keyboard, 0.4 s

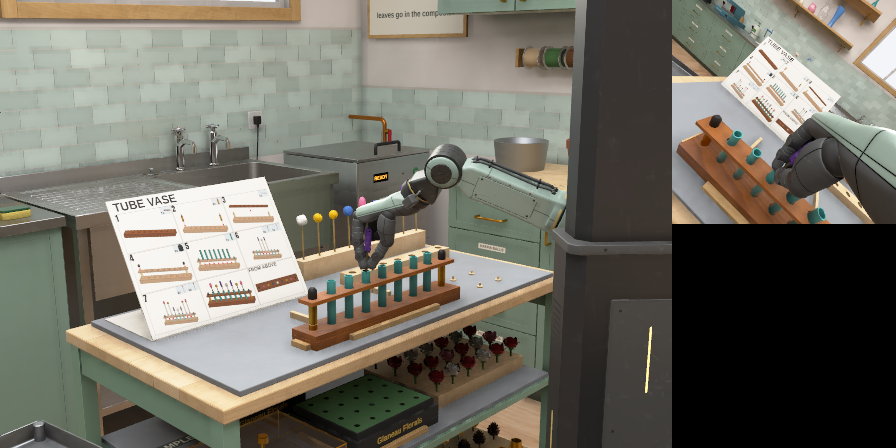R 63 440 1615, -14 99 9, -80 -17 57, 0, tips 19 50 147, 30 62 150, 8 65 149, -13 51 69. Base. Camera 592, 0 22 98, 100 1 0

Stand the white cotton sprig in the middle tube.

> z34 thumb -1 -22 2 index 2 22 1 middle 0 20 2 ring 0 -3 10
